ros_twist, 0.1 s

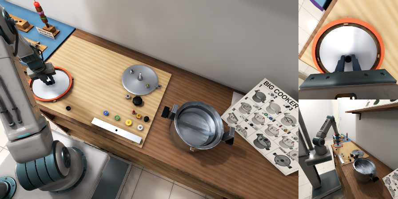R 398 357 815, 0 -1 -100, 72 -69 0, 21. Base. Camera 100 -247 1626, 46 7 -88, 36 -93 11

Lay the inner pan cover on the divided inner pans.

twist: {linear: {x: 0.000, y: 0.000, z: 0.000}, angular: {x: 0.00, y: 0.00, z: 0.00}}
gripper: {position: 0.000}
cmd_vel: {linear: {x: 0.000, y: 0.000}, angular: {z: 0.00}}
